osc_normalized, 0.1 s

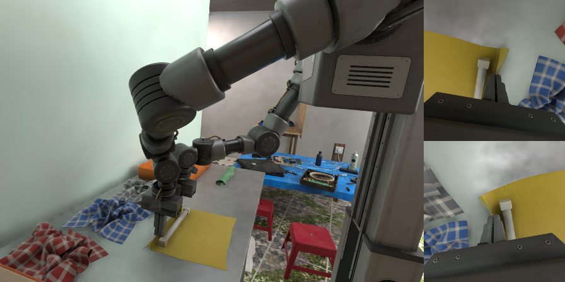R 496 -24 23, 7 0 -100, -100 -2 -7, 2. L 491 111 23, 7 0 -100, 100 2 7, 2. Base. Camera 201 670 452, 25 -94 -21, -96 -27 8

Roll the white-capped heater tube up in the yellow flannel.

[-0.009, 0.004, 0.019, 0.000, -0.046, -0.002, 0.97, -0.009, -0.002, 0.020, 0.000, -0.050, -0.001, 0.96, 0.000, 0.000, 0.000]
